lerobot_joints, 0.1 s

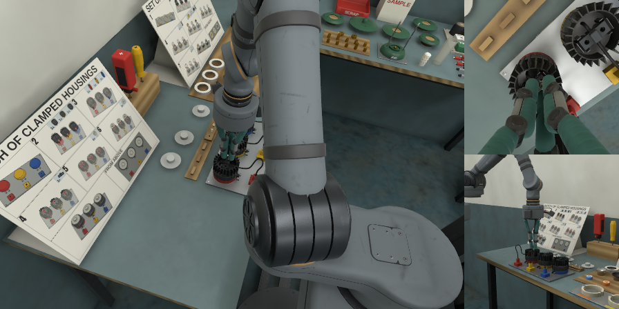R joints -7 72 43 114 -7 26 109, 362 -293 887, 0 0 -100, 0 -100 0, 7. Torso joints 821. Base. Camera 272 210 1521, 10 -62 -78, -96 -28 10
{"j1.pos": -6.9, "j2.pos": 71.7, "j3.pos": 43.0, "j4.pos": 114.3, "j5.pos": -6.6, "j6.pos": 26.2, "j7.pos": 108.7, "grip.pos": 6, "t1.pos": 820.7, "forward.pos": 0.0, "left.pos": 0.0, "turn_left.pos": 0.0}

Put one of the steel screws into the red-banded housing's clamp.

{"j1.pos": -6.9, "j2.pos": 71.7, "j3.pos": 43.2, "j4.pos": 114.3, "j5.pos": -6.6, "j6.pos": 26.0, "j7.pos": 108.8, "grip.pos": 4, "t1.pos": 820.7, "forward.pos": 0.0, "left.pos": -0.1, "turn_left.pos": 0.0}
